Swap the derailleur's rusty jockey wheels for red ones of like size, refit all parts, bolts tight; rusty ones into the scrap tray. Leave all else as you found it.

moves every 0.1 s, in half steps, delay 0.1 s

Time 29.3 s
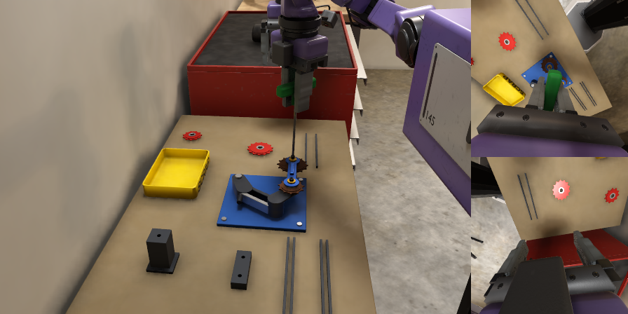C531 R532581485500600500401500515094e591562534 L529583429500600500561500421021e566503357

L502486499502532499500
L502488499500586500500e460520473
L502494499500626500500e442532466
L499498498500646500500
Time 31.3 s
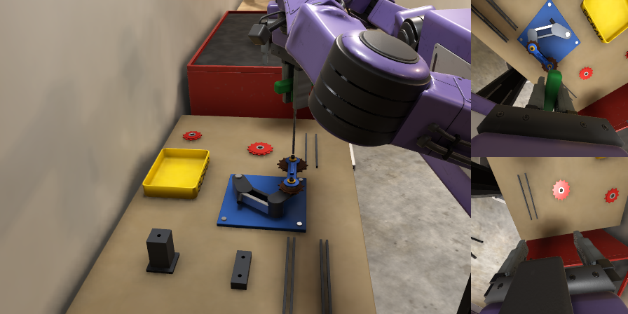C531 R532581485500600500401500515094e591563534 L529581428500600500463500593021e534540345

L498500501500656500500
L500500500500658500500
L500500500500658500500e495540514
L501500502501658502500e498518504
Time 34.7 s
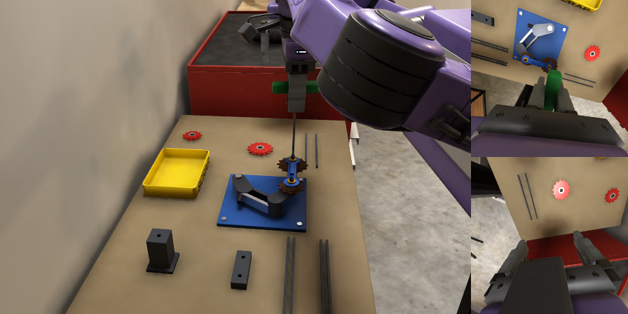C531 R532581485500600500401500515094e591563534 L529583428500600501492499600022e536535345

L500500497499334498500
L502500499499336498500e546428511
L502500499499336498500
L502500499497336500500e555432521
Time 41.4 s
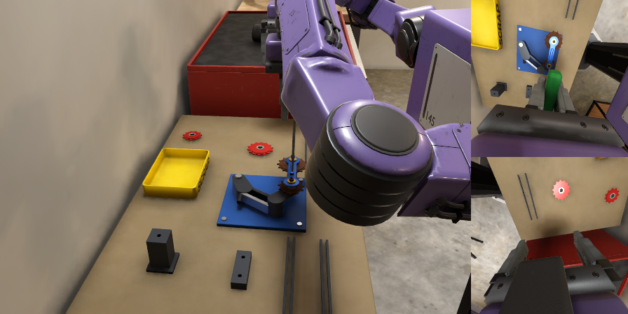C531 R532581485500600500401500515094e591563534 L526579410500600500599500486021e531553331

L500516500
L500512500
L500508500
L500508500
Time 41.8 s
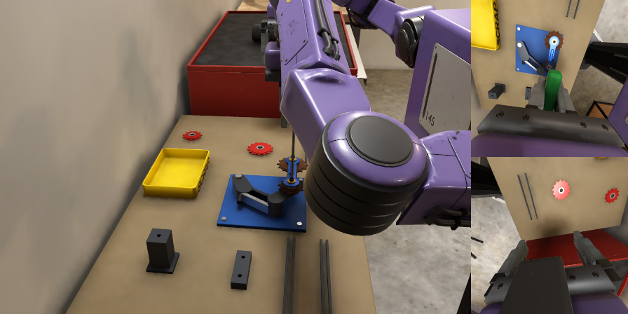C531 R532581485500600500401500515094e591563534 L526582410500600500599500486021e531555331

hold
hold
hold
L500500500500454500500
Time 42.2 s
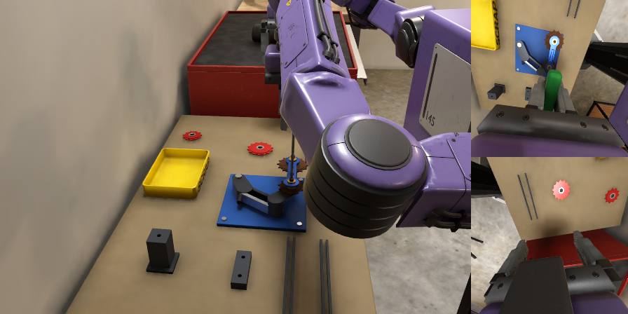C531 R532581485500600500401500515094e591563534 L526583410500600500599500486021e531556331

L500500500500406500500e508458487
L500500500500362500500
L499500498500344500500e517428482
L499500498500338500500
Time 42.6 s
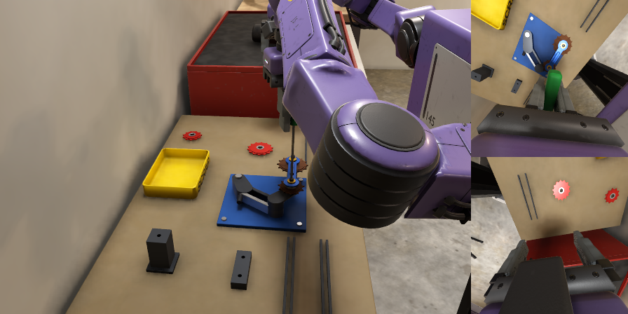C531 R532581485500600500401500515094e591563534 L526583410500600501595500531022e532551329

L500500497499336498500e523422488
L500500497499336498500
L500500497499336498500e530420497
L500500497499336498500
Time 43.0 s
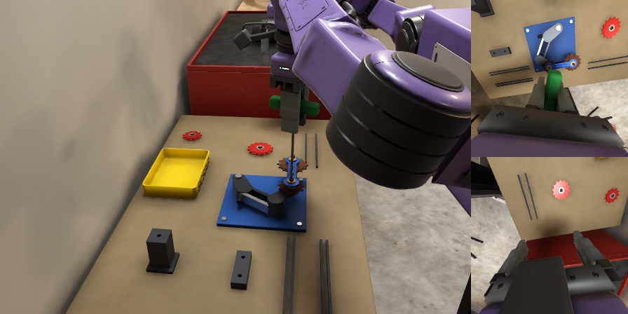C531 R532581485500600500401500515094e591562534 L526583410499600501539499592022e535539326

L502500496499336498500e538422504
L503500498499334498500
L502502499499334498500e544426512
L502502499499336498500
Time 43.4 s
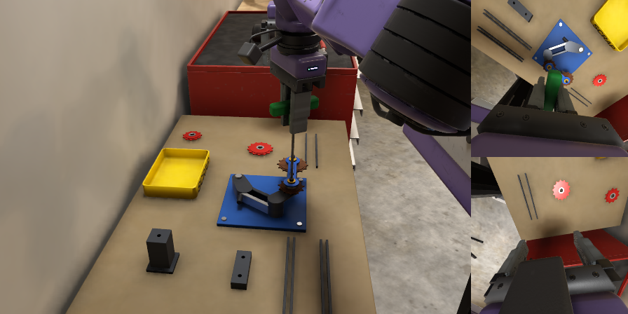C531 R532581485500600500401500515094e591562534 L526583409499600500455499589022e541527326

L502502499499336498500
L502502499499336498500e555430524
L502502499499336498500
L502502499499336498500e559438533
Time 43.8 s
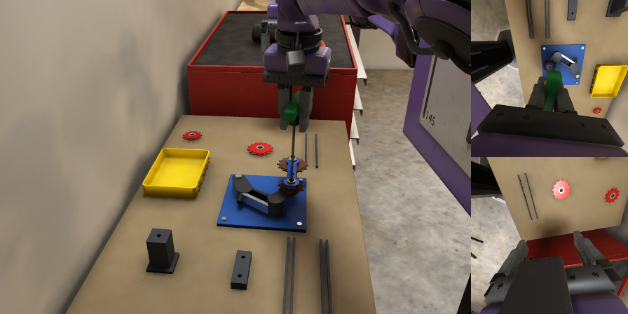C531 R532581485500600500401500515094e591562534 L526583409500600500403500524021e549515329

L502502499499336498500
L502502499499334498500e566442546
L502502499497334500500
L502502499497336500500e571452555
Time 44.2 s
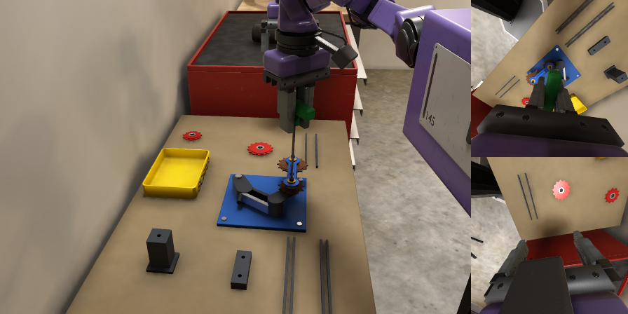C531 R532581485500600500401500515094e591562534 L526583409500600501419501441022e558506334

L502502499497336500500
L502502499499336498500e559470549
L502502499500336500500e538482534
L503502500500336500500e520492520
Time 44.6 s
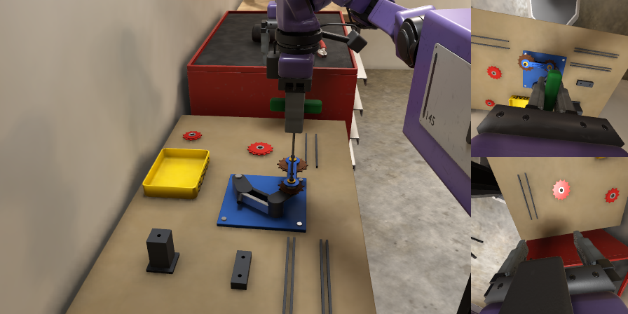C531 R532581485500600500401500515094e591562534 L526583410500600501492501400021e569499343

L501502502499340498500e510496513
L500502500499364498500e504498509
L500500500499396498500e498502501
L502494499500436500500
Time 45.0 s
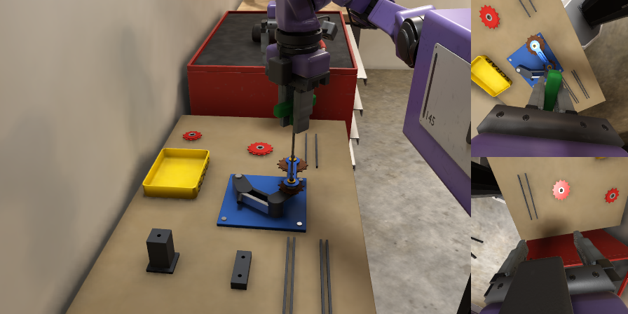C531 R532581485500600500401500515094e591562534 L526583410500600500566500425021e572498346

L503488500500474500500
L503488500500532500500e478508477
L503490500500586500500e457520462
L502496499500628500500e439530451
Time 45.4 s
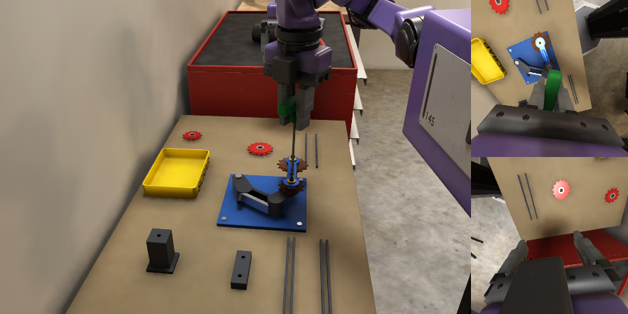C531 R532581485500600500401500515094e591562534 L527582410500600500574500433021e571498345

L500498497500646500500
L499498496500654500500
L500498497500656500500
L500498500500656500500
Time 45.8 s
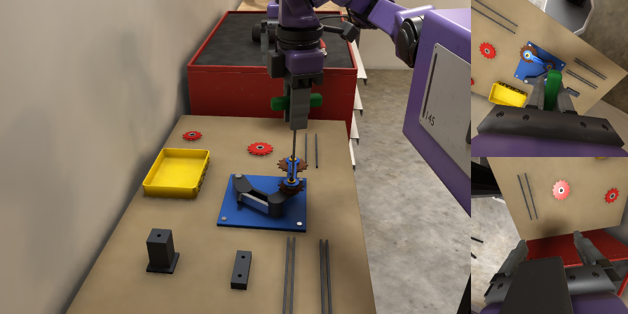C531 R532581485500600500401500515094e591562534 L527582409500600500508500400021e563503337

L500500500500656500500e438556464
L499500498500656500500
L498500497500656500500e439566468
L498500497500656500500
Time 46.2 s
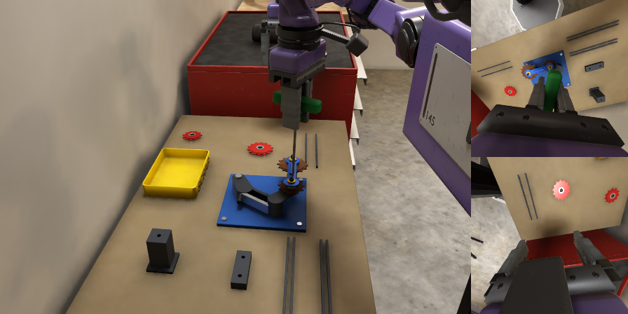C531 R532581485500600500401500515094e591563534 L527582409500600500433500426021e553510331

L497500500500656500500e445572479
L498500501500656500500
L498500501500656500500e450574487
L498500501500656500500
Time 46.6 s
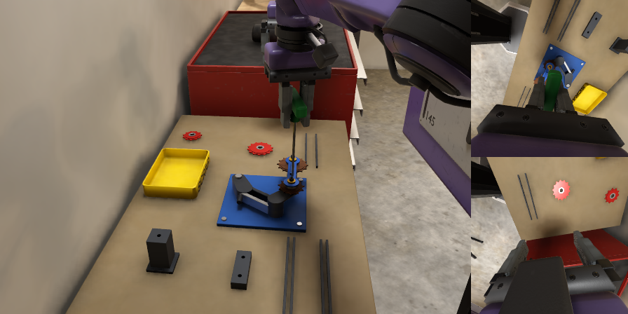C531 R532581485500600500401500515094e591563534 L526582409501600500400501499021e545521328

L497500500500656500500e458576494
L497500500500656500500
L500500500500656500500e466578501
L498500501501656502500
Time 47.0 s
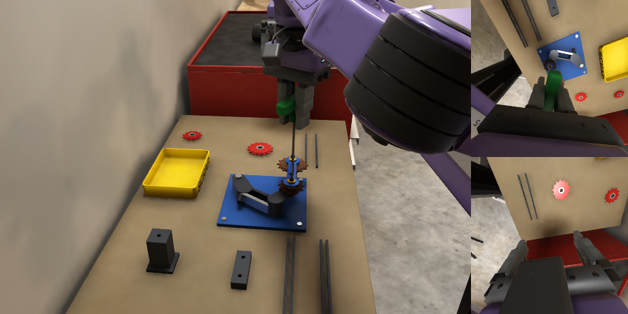C531 R532581485500600500401500515094e591563534 L526582409501600500431501573021e538532327

L500500500500658500500e470582507
L501500502500658500500
L501500502500658500500
L500500503500656500500e481574519
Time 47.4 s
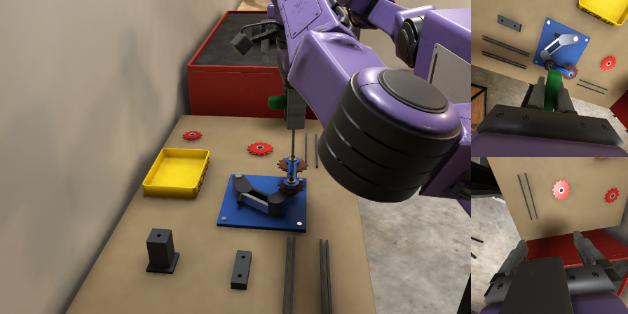C531 R532581485500600500401500515094e591562534 L526582409500600500507500600021e534543328

L500500503500656500500
L500500500500656500500e491548514
L501500502500648500500e496524508
L500498500500610500500
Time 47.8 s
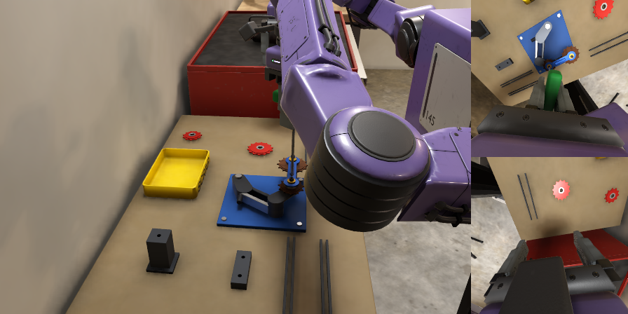C531 R532581485500600500401500515094e591562534 L526582410500600500578500563021e531554331

L500498500500566500500
hold
hold
hold
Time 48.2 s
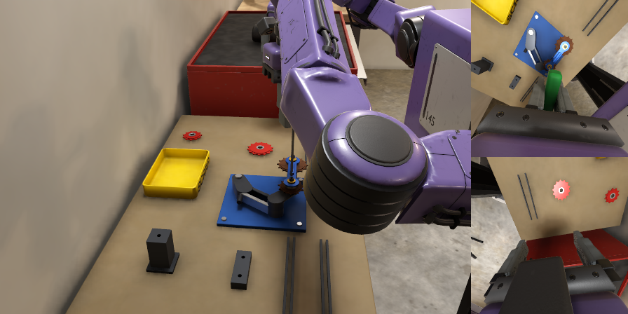C531 R532581485500600500401500515094e591563534 L526581410500600500596500529021e531555331

L502500499
hold
L502504499
L500506500
L500508500
L500508500
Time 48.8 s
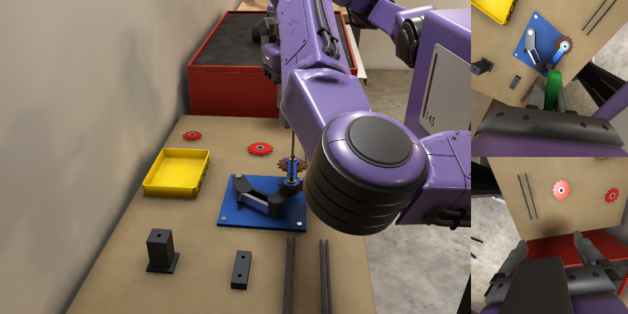C531 R532581485500600500401500515094e591563534 L526582410500600500596500529021e531555331

hold
L500506500
hold
hold
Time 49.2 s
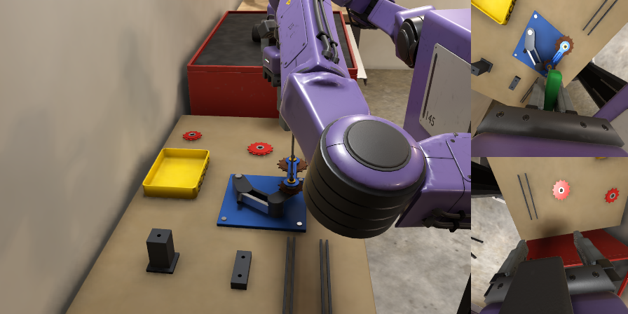C531 R532581485500600500401500515094e591563534 L526583410500600500596500529021e531556331

hold
hold
L502500499500454500500
L502500499501406502500
L502500499501364502500e513434480
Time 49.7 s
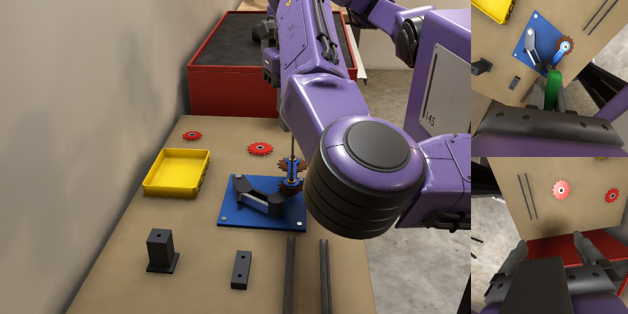C531 R532581485500600500401500515094e591563534 L526583410500600500595500532021e531556331

L500500497500344500500
L499500498502338499500e519426486
L499500498500336497500
L500500497499336498500e527422493
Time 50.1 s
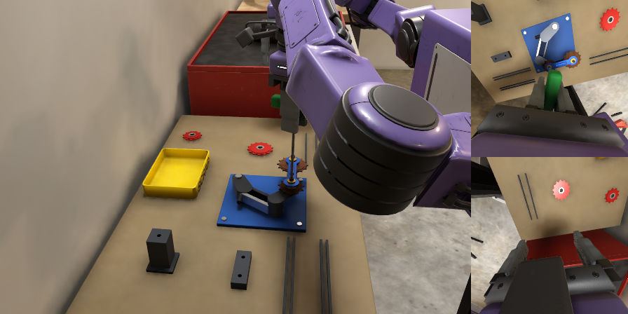C531 R532581485500600500401500515094e591562534 L526583410499600500548500588021e533545327

L500500497499336498500
L503500498499336498500e534422499
L503500498499336498500
L502500499499336498500e540424507
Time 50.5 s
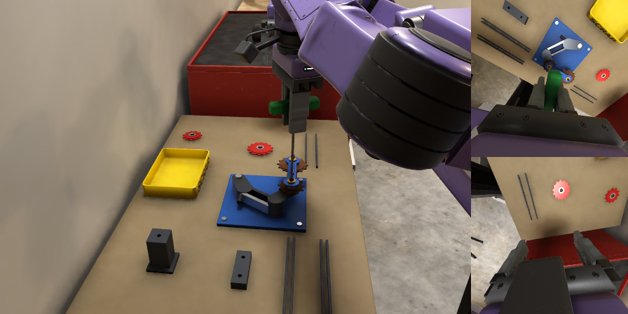C531 R532581485500600500401500515094e591562534 L526583409500600500465500594022e538533326

L502500499499334498500
L502500499499334498500e548426517
L502500499499334498500
L502500499499336498500e555430527
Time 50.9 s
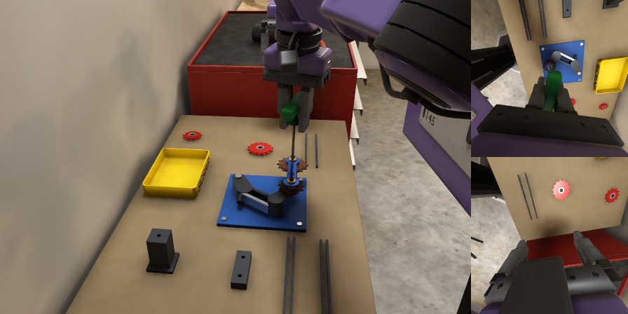C531 R532581485500600500401500515094e591562534 L526583409500600501406500534021e544521327

L502500499497336500500
L502500499497336500500e560436538
L503500500497336500500
L502500499499336498500e563444545
